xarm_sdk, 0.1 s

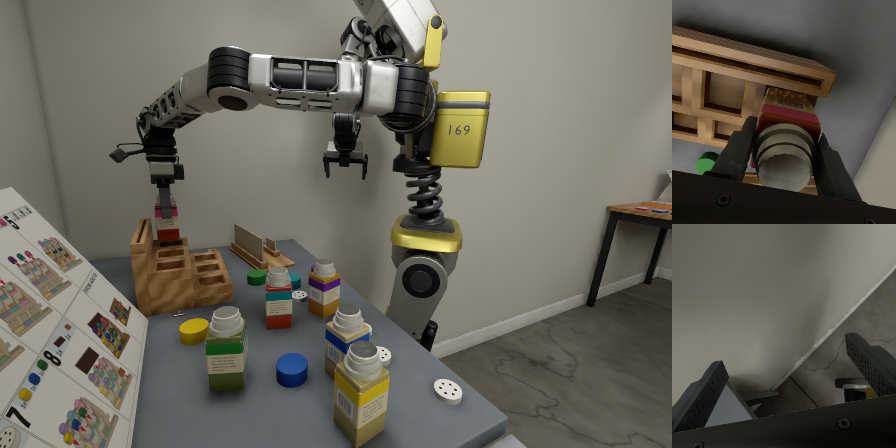R 254 -164 252, 12 -64 -76, -98 -19 0, 110. L 591 255 172, 0 0 -100, 70 -71 0, 47. Base. Camera -21 835 344, 28 -93 -25, -95 -30 4
right.set_servo_cartesian([254.3, -164.0, 252.3, 179.8, -40.5, -78.7])
right.set_gripper_position(850)
left.set_servo_cartesian([590.8, 255.0, 172.1, -179.7, 0.0, 44.7])
left.set_gripper_position(366)
base.move(0.0, 0.0, 0.0)

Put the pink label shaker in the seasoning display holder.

left.set_servo_cartesian([589.8, 254.9, 161.1, -180.2, 0.3, 45.2])
left.set_gripper_position(289)
